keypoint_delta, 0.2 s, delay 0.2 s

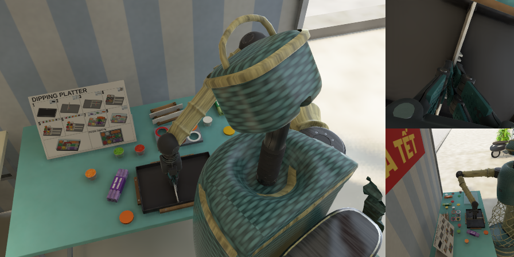R -122 1202 808, -1 100 0, 97 1 23, 3. Base. Camera 2039, -2 74 67, 100 3 0

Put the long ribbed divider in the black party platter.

R500502500487500497514500504 B500500500
